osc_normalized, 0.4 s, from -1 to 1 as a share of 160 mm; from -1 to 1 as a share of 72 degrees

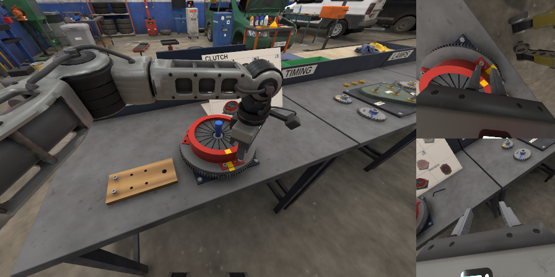R 343 -531 228, 76 -7 -64, -9 -100 0, 60. L 395 -101 120, 0 0 -100, -84 54 -1, 21. Base. Head 0 44. Camera 122 -1 439, 72 0 -70, 0 -100 0

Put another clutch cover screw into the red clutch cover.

[0.000, 0.000, 0.000, 0.000, 0.000, 0.000, -0.08, -0.043, 0.596, 0.015, 0.000, 0.003, 0.295, 0.49, 0.000, 0.000, 0.000, 0.000, 0.000]
